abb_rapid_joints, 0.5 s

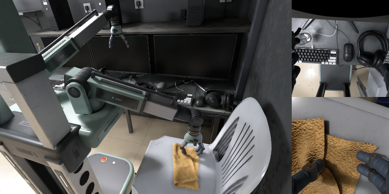R joints 78 69 125 0 -71 -8, 150 -663 676, -1 3 -100, 34 -94 -3, 51, tips 0 -34 145, 12 34 146, -12 34 146. L joints -20 111 248 0 -111 110, 634 -44 1112, 0 0 -100, 0 -100 0, 126, tips 0 75 145, 12 -74 147, -12 -74 147. Torso joints 603. Camera -469 -697 1433, 77 34 -54, 34 -93 -9
T_ROB_R: MoveAbsJ [78.4,69.3,124.6,-0.3,-70.8,-8.4], vmax, fine, tool0;
T_ROB_R: g_MoveTo 51.0;
T_ROB_R: Set_thumb [0.0,-34.3,145.4];
T_ROB_R: Set_index [11.5,33.6,146.3];
T_ROB_R: Set_middle [-11.5,34.1,146.2];
T_ROB_L: MoveAbsJ [-20.0,111.3,248.0,0.0,-111.3,110.1], vmax, fine, tool0;
T_ROB_L: g_MoveTo 126.1;
T_ROB_L: Set_thumb [0.0,75.2,145.4];
T_ROB_L: Set_index [11.5,-74.1,146.5];
T_ROB_L: Set_middle [-11.5,-74.1,146.5];
Set_torso [603.3];

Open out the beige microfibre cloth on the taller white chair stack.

T_ROB_R: MoveAbsJ [78.6,68.9,117.7,-0.4,-70.5,-8.5], vmax, fine, tool0;
T_ROB_R: g_MoveTo 68.7;
T_ROB_R: Set_thumb [0.0,-45.2,146.1];
T_ROB_R: Set_index [11.5,43.8,147.0];
T_ROB_R: Set_middle [-11.5,43.8,147.0];
